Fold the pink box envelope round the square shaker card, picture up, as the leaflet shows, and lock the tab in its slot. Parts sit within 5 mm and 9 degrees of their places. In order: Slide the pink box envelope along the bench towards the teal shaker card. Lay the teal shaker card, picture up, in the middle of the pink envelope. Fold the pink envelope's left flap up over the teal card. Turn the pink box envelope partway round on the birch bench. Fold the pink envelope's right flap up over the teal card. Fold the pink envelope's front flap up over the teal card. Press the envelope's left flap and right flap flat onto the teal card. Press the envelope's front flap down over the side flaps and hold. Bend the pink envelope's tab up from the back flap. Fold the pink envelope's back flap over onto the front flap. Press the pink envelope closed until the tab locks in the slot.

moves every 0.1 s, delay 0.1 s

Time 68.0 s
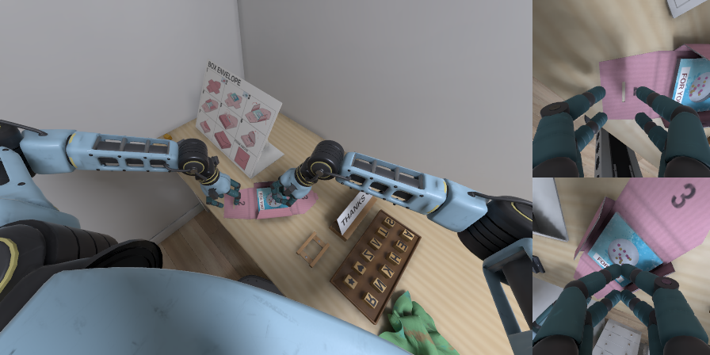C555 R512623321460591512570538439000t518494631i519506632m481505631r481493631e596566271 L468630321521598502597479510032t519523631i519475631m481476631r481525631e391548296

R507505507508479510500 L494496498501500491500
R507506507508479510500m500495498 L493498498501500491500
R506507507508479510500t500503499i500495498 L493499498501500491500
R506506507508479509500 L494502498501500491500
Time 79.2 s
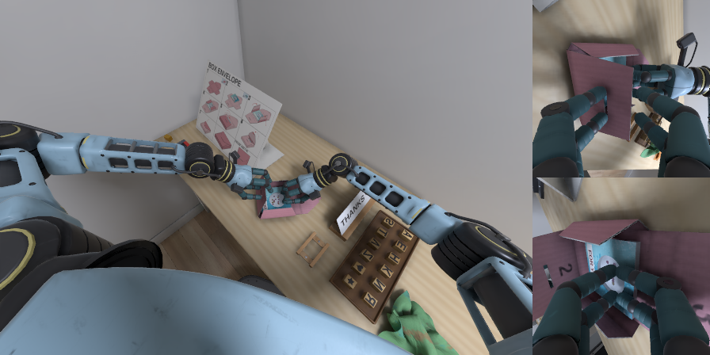C555 R519639327431572493572569508000t518488630i519501626m481501626r481489630e593581266 L499619325571570508570429507035t519525631i519475631m481475631r481525631e393551299

L496525498500500504500m500499500e507505507
L493524498499500510500e507502508
L488519498499499511500i500497501m500498501e503501503
L482514498i500496501m500497501e497499496
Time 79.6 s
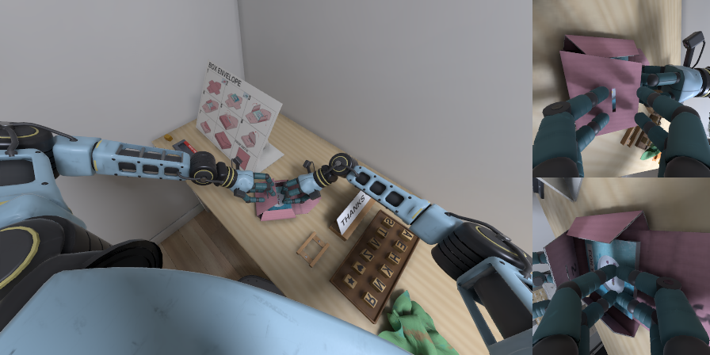C555 R519638327431572493572569508000t518489630i519501626m481501626r481489630e593581266 L500626325572569508569428507031t519525631i519478630m481477630r481525631e395553301

L478514497500500504500i500495501
Ri500505503 L478516497500500502500i500494501m500495502
L484518497
Ri500504503 L492518498500500500500i500494501m500494502
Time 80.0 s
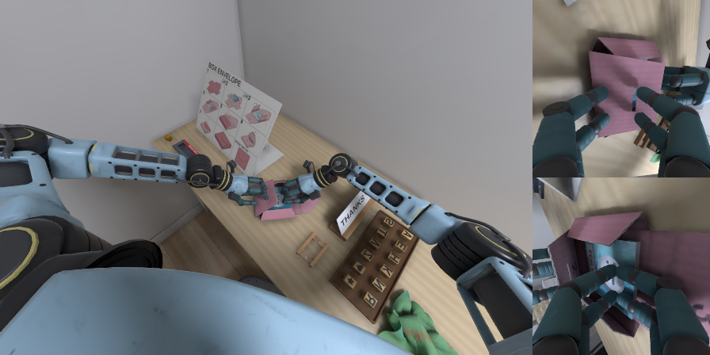C555 R519639327431572493572569508000t518489630i519501626m481501626r481489630e593581266 L493631324567574508573432508032t519525631i519478630m481478630r481525631e393553298

L500513500i500495501
L505508500500500502500i500497501m500494502
L507503500499500505500m500494501
Rm500505503 L510503500499500509500
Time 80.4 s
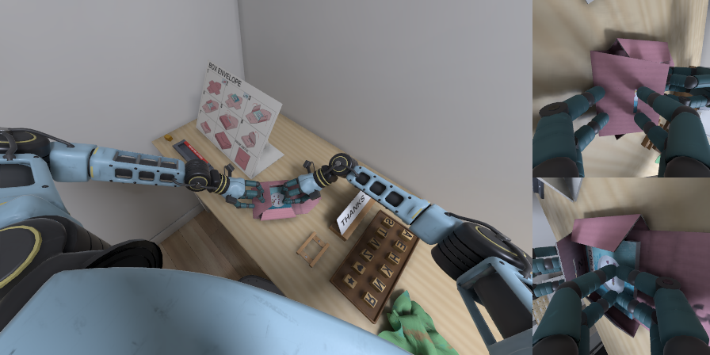C555 R519639327431572493572569508000t518488630i519501627m481501626r481489630e593581266 L492635324567574508573433508036t519525631i519473631m481476631r481525631e394554299

L511504501499500513500i500499500
Rt500503500 L512504501498500516500i500500501
Rr500504499 L511504501498500517500i500501500m500495501r500502500
L511505501498500518500
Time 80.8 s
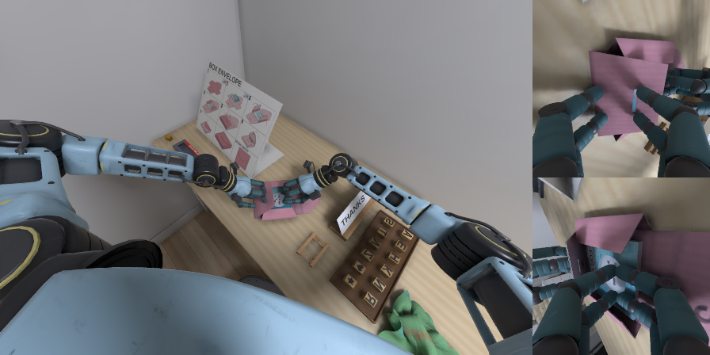C555 R519639327431572493572569508000t518488630i519501627m481501626r481489630e594581266 L493635324559581507580441509037t519525631i519472631m481475631r481524631e398553303

Rt500502499 L509505501499500518500i500503500r500503500
L508505501499500517500i500505500m500497501
L506504500499500512500t500498500m500503500r500497500
Lt500495499i500509498m500510498r500491498
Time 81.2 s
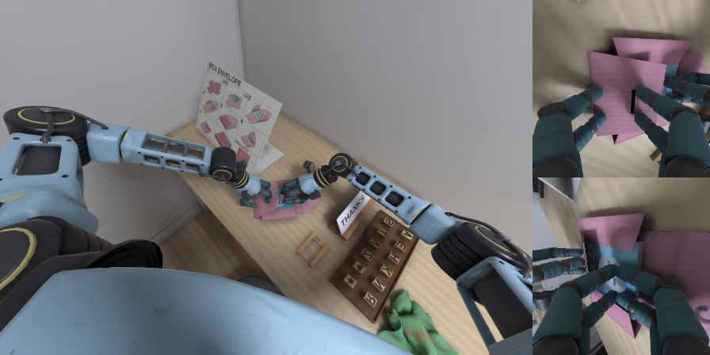C555 R519639327431572493572569508000t518489631i519501627m481501626r481489631e593581266 L495636324540591505591459510038t519525631i519471631m481473631r481525631e407552311

Lt500493498i500511497m500514496r500488497
Lt500495499i500507498m500511497r500492498
Lt500499500i500502499m500505499r500499500
Lt500502501i500499501m500498501r500504502
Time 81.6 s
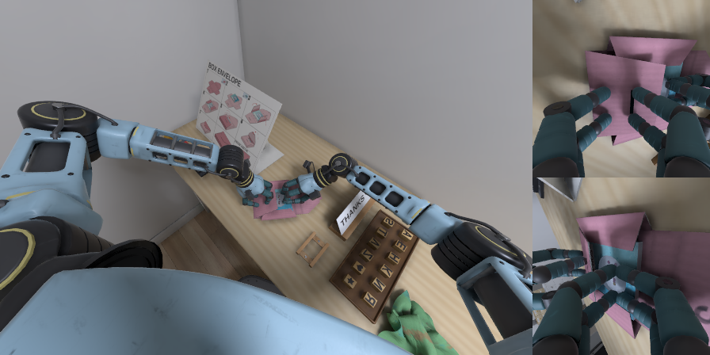C555 R519639327431572493572569508000t518489631i519501627m481501626r481489631e593581266 L496636324533594504594466510023t519520629i519480629m481482629r481516628e409552313

Li500498501m500496502r500505502
R500502499 Lt500503501i500497501m500495502r500505501
R501495499 Lr500505501
R503488499 Lt500503501i500496501r500505501
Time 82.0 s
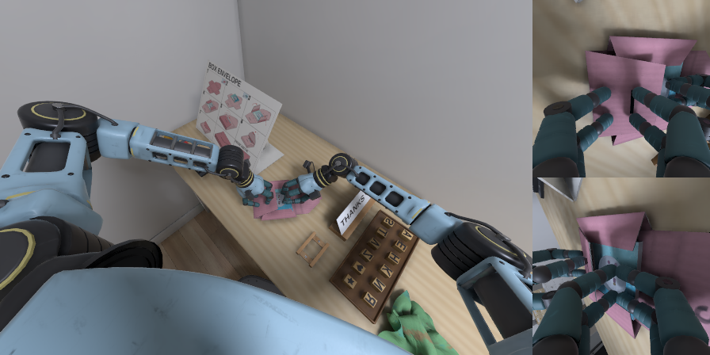C555 R519638327431572493572569508000t518489631i519501627m481502627r481489631e593581266 L496636324533594504594466510024t519521630i519480629m481482629r481519630e409552313

R508480500500500496500 Lt500503501m500495502
R513475500501500492500t500503499i500499500m500499500r500505498 Lm500494502
R519474501501500488500t500506498i500493497m500493497r500509496 Lr500503501
R524477502502500485500t500507497i500492496m500491496r500510495
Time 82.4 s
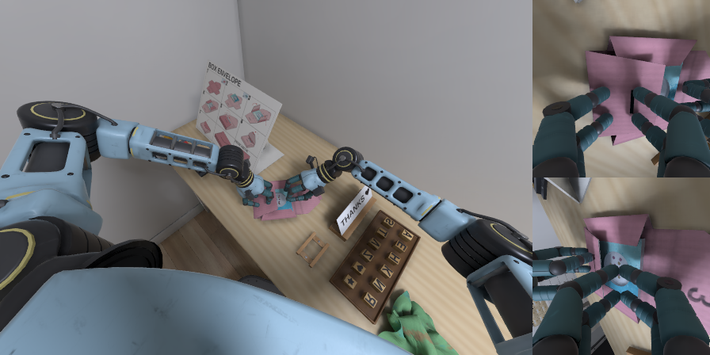C555 R522632327435576493576565508000t518491630i519505629m481506629r481492630e596578266 L496636324534594504594466510026t519521630i519479629m481482629r481521630e409552312

R527483503502500483500t500503499i500497499m500496499r500504499 Li500497501
R527490502502500484500t500499500i500501500m500501500r500499500
R520495502501500488500
Rt500501501i500500502m500501502r500500501 Lt500503500
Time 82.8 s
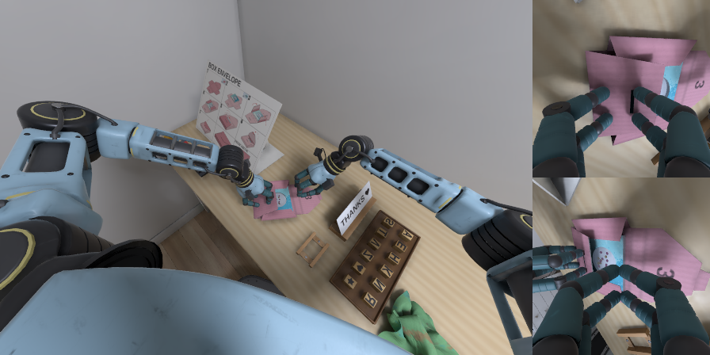C555 R531627328450587495586550510000t518491630i519505629m481506629r481492630e600570267 L496636324534594504594466510027t519522630i519479630m481482630r481522630e409552312

Ri500500502m500501502r500500502 Li500497501
Rt500502501i500499502m500500502
Rt500504500m500498500r500503500
Rt500502499i500497499m500498499r500502499
R488494497500500504500t500506497i500491496m500493496r500508496
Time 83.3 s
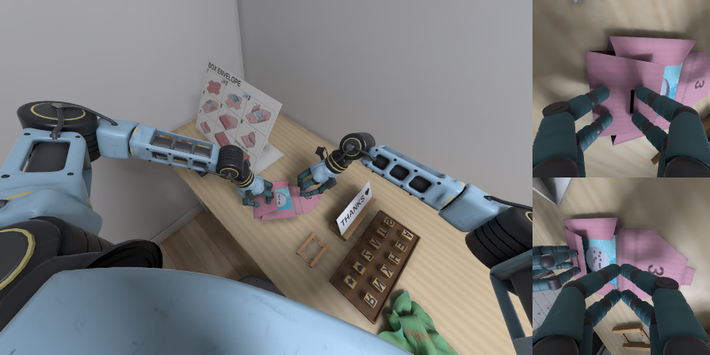C555 R533627328454588495588547510000t518492631i519506632m481507631r481492631e600569267 L496636324534594504594466510029t519524630i519479630m481481630r481521630e409552312

R469486495499500510500t500504498i500493497m500495498r500505498
R463492494498501514500
R471508495498501517500t500503499
R483522498498501517500
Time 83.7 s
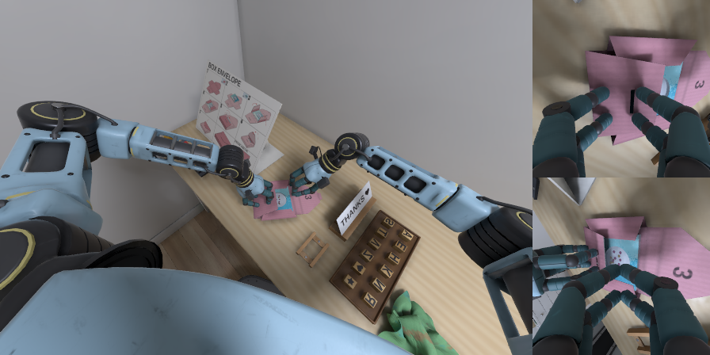C555 R524624327444583494582556508000t518493631i519505631m481506631r481493631e598570268 L496636324534594504594466510030t519524630i519479630m481481630r481522630e409552312

R492529499499500515500 Li500497501
R497529499499500511500i500495497 L499498500500500500500
R499526499 L498491500501501498500
R500522499i500495498 L493488499501501494500
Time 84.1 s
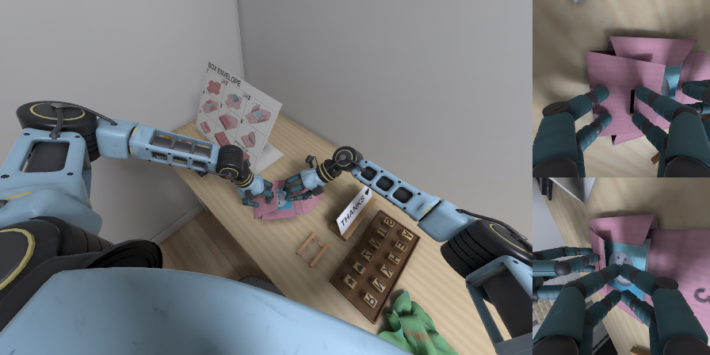C555 R520632327432573493573568507000t518492631i519505631m481506631r481493631e595578266 L496636324533594504594466510030t519525630i519478630m481480630r481522630e409552312

R500518498 L485489498502501489500t500501501i500498501m500495501r500504501
R500513498t500503498i500495498 L480495497502500485500m500497500
Rt500502498i500496498 L479503497502500483500
Ri500498499m500499500 L484508498501500484500
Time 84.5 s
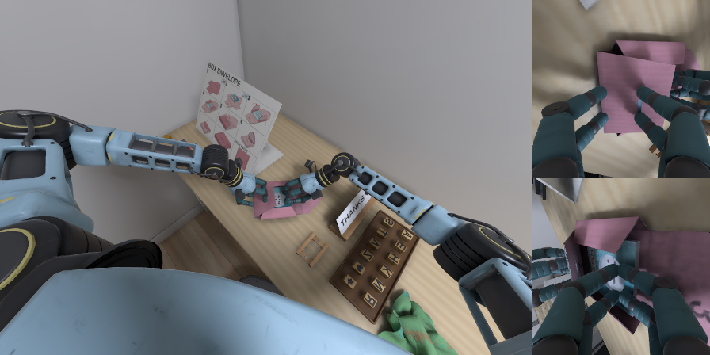C555 R520638327431572493571570507000t518491631i519502630m481503629r481491632e594581265 L492632324546589505588454508034t519526631i519475631m481475631r481525631e400552306

Rr500506497 L489511499501500487500
Rt500504499i500500499m500501500 L494509500501500492500r500499500
Ri500501500r500506497 L497506500
Lt500499500
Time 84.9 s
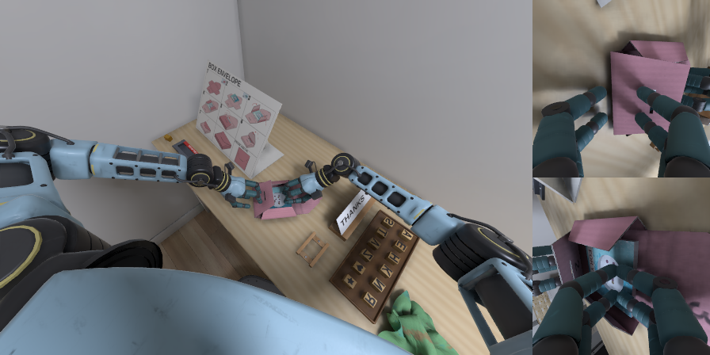C555 R520638327431572493571570507000t518489631i519501629m481501628r481490632e594581265 L488635324558581506581442508035t519526631i519475631m481475631r481526631e394553299

Rt500504499m500502501
Rt500503498 Lr500499499
hold
R499504498500500500500t500503499i500502501m500503501r500505498 L501498499
R500504498500499503500t500503499 L502490499499499504500
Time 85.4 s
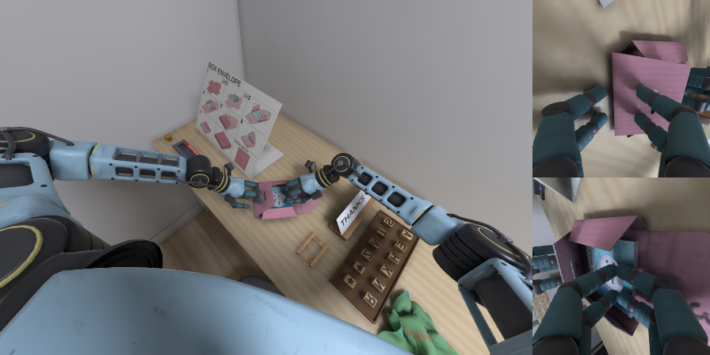C555 R520638327431572493571570507000t518489630i519501628m481501628r481490631e594581265 L488636324558581506581442508034t519525631i519475631m481475631r481525631e393554299

R500504498499499507500 L505482499499499508500e505490508
R501504499499499509500t500503499 L511476500499499513500
R501504499499500509500i500503501 L519476501498500516500
R500504498499500507500t500502499 L526479502498500517500r500500501
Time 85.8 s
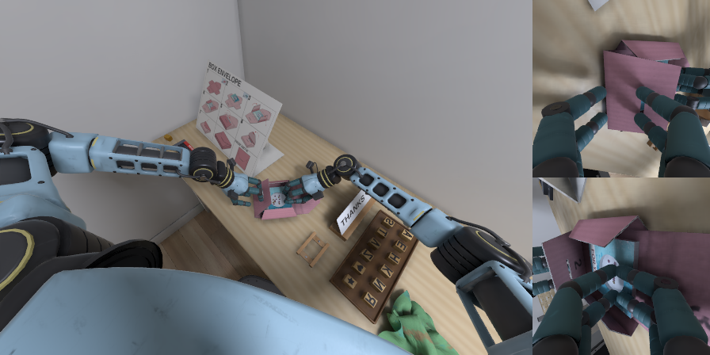C555 R521638327425566493566575508000t518489631i519501628m481501627r481490631e593583264 L490630324550586506586450509034t519525631i519475631m481475631r481525631e395551301

R500504498 L530484503498500517500
Rm500504502 L532493503499500516500
Rr500505498 L530500502499500514500
Rm500504502 L521508501499500511500t500502500
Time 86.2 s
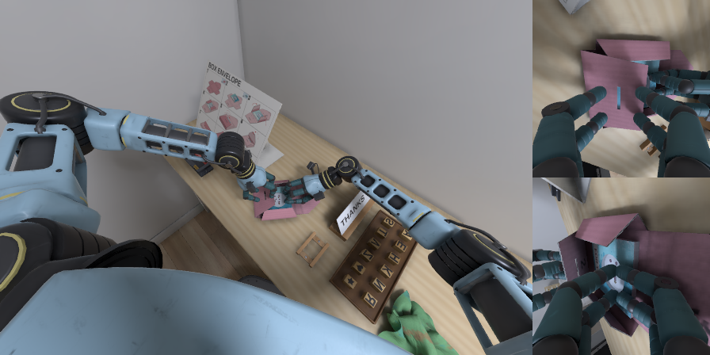C555 R521638327422563492562578507000t518489630i519501628m481501627r481490631e593584263 L499626325532595503594468510033t519524631i519475631m481475631r481524631e408548312

Rr500504498 L509511500499500509500r500502500
L494507498t500501500
R499504498500500499500i500504501 L483500497r500501500
R499504498500500496500 L474494497
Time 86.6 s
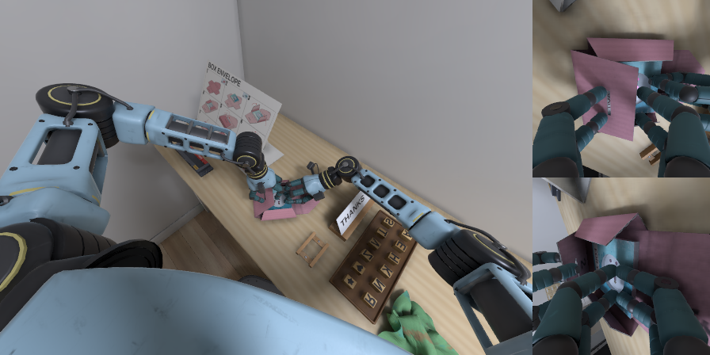C555 R520638327422563492562578507000t518489630i519501628m481501627r481489631e592584263 L501628325523597502597477510034t519526631i519475631m481475631r481525631e418547318

R499503498500500493500t500502499m500505502 L469490497501500498500
R498503498500500490500 L467490496501500496500
R498503498501500490500 L467491495500500495500
Rt500501500 L468495495500500495500
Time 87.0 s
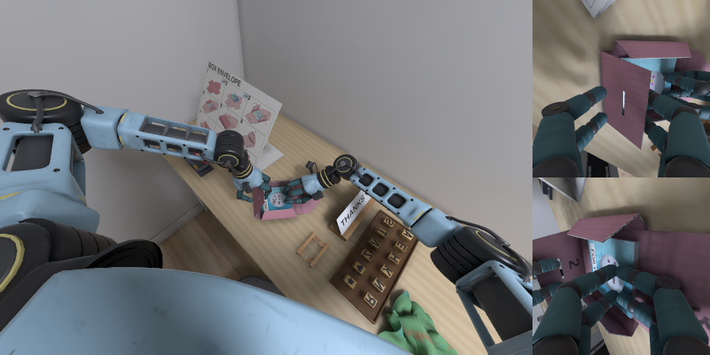C555 R520638327428569492568573508000t518489630i519501627m481501627r481489631e593583264 L491625324526597503596474510034t519526631i519475631m481475631r481525631e408547312

L469498495500500495500
L470502496501500495500
L472504496501500494500
L475507497501500494500
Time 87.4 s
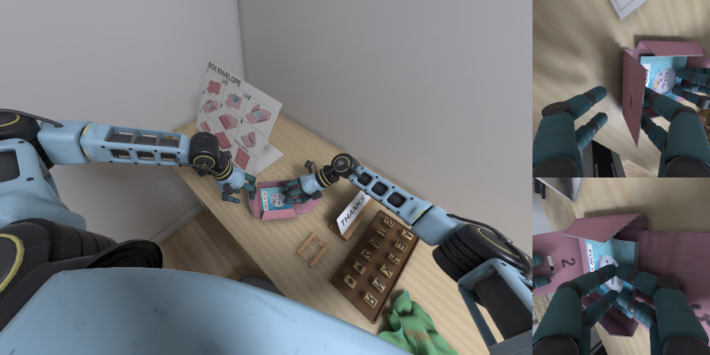C555 R520638327430571493571570508000t518488630i519501627m481501626r481489631e594582265 L481625323532595504594468510035t519526631i519475631m481475631r481525631e395548301

R500502499t500502499 L480505497500500494500
R500495498499500499500 L489495498500500495500
R500488498 L496483499500500495500
R500482499 L497477499501500494500
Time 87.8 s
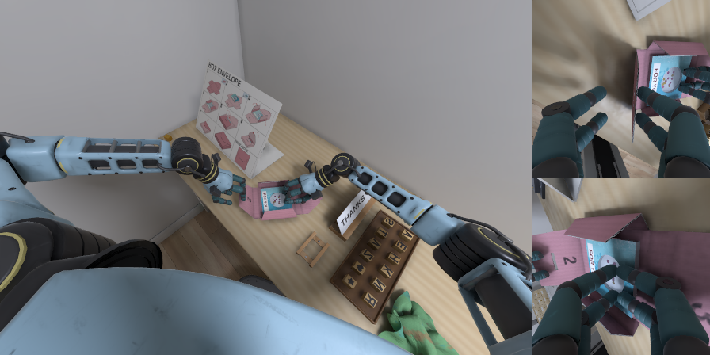C555 R520638327431572493571570508000t518489630i519503628m481504628r481490631e594581265 L475625322538592504592461510035t519526631i519475631m481475631r481526631e388549292

R501480499t500503499i500498499m500499499r500505497 L494478498501500493500
R501486498t500507498i500492497m500493497r500509496 L494485498501500494500
Rt500507498i500491496m500491496r500510496
Rt500503500i500496499m500497499r500504499
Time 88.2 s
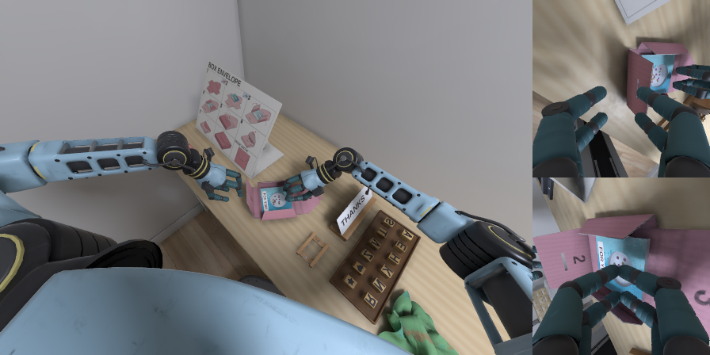C555 R520632327431572493572569508000t518491629i519503628m481505628r481493629e596579265 L473618322545589505589455509035t519526631i519475631m481475631r481526631e384549284

Rt500500501i500500501m500501500r500501500
Rt500501500r500500499
R500499499t500501500r500501500
Rt500500501i500504502m500505502r500498502
Ri500504501r500498502 L500500498
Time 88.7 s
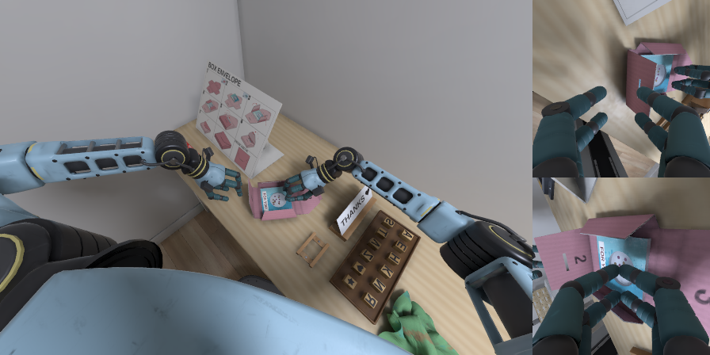C555 R520632326431572492572569508000t518491631i519505630m481507629r481492630e596579265 L473618322545589505588454509035t519526631i519475631m481475631r481526631e384549283

R500499499t500501500i500503501m500503502r500500501 L500500498
Rt500502500i500501500r500502500
Rt500503500i500499500m500499501r500503500
Ri500498500m500498500
R501499499t500501498i500497498m500498498r500503498
Rt500505497i500492496m500492496r500509496
Rt500508496i500488494m500488495r500512494
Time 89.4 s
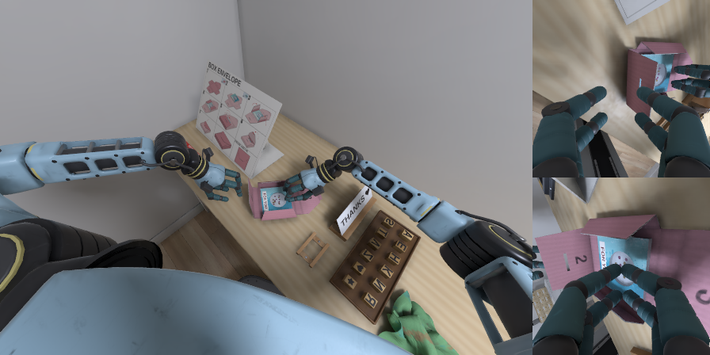C555 R520632327431572492572569508000t518493631i519507631m481509631r481494631e595579265 L473618321545589505588454509035t519526631i519475631m481475631r481526631e384549283

R500498499499504498500t500501500i500496499m500496499r500504499
R500497498497511495500t500474507i500524507m500523507r500475507
R499496498494517493500t500453505i500551504m500551504r500447504
R499496498493520492500t500448499i500558499m500556499r500441499 L500499498
